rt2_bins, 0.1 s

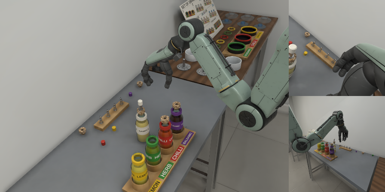R 567 1 200, -1 0 -100, 97 26 -1, 55, tips 20 19 149, 31 93 150, 8 93 150, -13 48 79. Base. Camera -27 702 810, 56 -58 -59, -75 -66 -6

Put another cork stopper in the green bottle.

0 143 118 123 127 128 119 132 128 128 128 128 128 128 128 128 128 128 128 128 128 128 128
